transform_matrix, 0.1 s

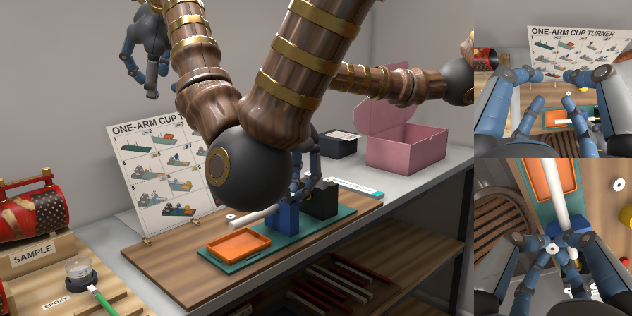R 481 45 126, -1 0 -100, 44 -90 -1, 18, tips 0 -20 178, 19 -1 177, 1 18 177, -19 0 177. L 678 239 391, 55 -15 -82, 55 -67 50, 53, tips 0 37 179, 36 0 179, 0 -36 179, -37 0 179. Base. Camera -145 686 515, 74 -59 -32, -63 -77 -5
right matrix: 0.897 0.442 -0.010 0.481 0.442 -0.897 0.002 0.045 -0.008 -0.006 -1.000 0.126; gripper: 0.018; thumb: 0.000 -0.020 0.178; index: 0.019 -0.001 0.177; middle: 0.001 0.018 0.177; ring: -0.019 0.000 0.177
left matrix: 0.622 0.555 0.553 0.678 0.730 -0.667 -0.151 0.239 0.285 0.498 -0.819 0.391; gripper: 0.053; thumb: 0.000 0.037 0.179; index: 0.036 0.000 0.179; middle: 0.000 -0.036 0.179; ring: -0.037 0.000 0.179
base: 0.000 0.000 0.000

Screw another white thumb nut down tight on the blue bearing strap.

right matrix: 1.000 -0.022 0.003 0.480 -0.022 -1.000 0.001 0.046 0.003 -0.001 -1.000 0.127; gripper: 0.003; thumb: 0.000 -0.008 0.171; index: -0.001 0.002 0.167; middle: 0.000 -0.001 0.166; ring: -0.001 -0.001 0.167
left matrix: 0.621 0.554 0.554 0.678 0.729 -0.667 -0.150 0.238 0.286 0.497 -0.819 0.391; gripper: 0.054; index: 0.036 0.001 0.179; middle: 0.000 -0.036 0.178
